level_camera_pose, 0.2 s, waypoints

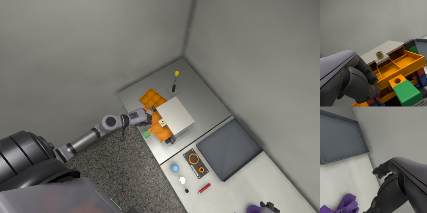R 417 734 -215, 28 92 -28, 58 7 81, 96, tips 15 -12 123, 26 105 124, 5 106 125, -16 106 122, -40 102 103. L -63 783 209, 41 91 2, -80 37 -48, 0, tips 15 -39 124, 21 -52 126, 5 -50 125, -12 -43 56, -28 -40 51. Base. Head 39 69. Camera 994, 0 93 36, 100 0 0
R604684196528592472558507581096t500500500i500500500m500500500r500500500l500500500 L484696302541591502420537452000t500500500i500500500m500500500r500500500l500500500 B500500500 E500500

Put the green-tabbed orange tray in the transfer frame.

L489696305544590501422539451000t504473487i499516493m500513492 E499500
